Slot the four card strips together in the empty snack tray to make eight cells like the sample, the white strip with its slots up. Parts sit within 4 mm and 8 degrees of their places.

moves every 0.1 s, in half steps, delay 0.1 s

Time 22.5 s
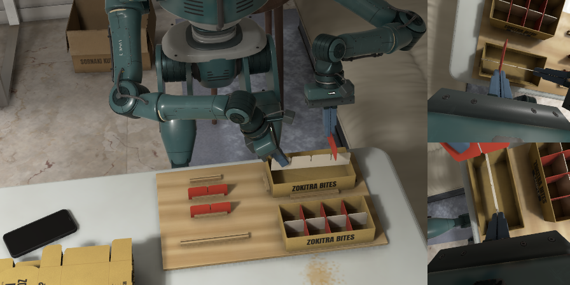C542 R530806566548588505512500401001e437772593 L558789575504595468401500487000e611758639

R498510500 L500512500
R498510500500500498500 L500512500500502502500
R500510500 L500512498
R500510500500500498500 L500512498
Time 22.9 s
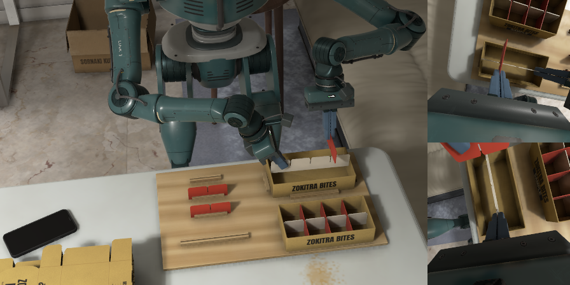C542 R530808566549587506511500401001e436773594 L558792574503595468401499488000e612759640

R500510500500500498500 L500512500
R498510498 L500512500
R500512498500500498500 L500512500
R500512500 L500512500498500500500
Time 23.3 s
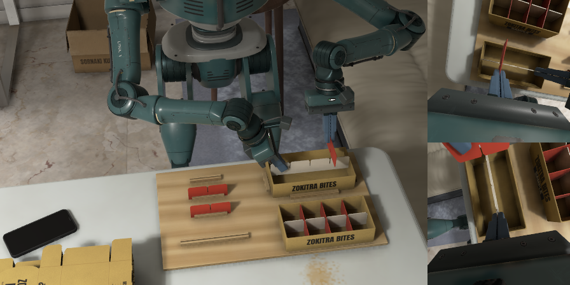C542 R530810566550587505511500401001e435774594 L558794574503595468401499488000e612760641

R500512500 L500512500
R500510500 L500510500
R500510500 L500512500
R500510500e503508508 L500512500
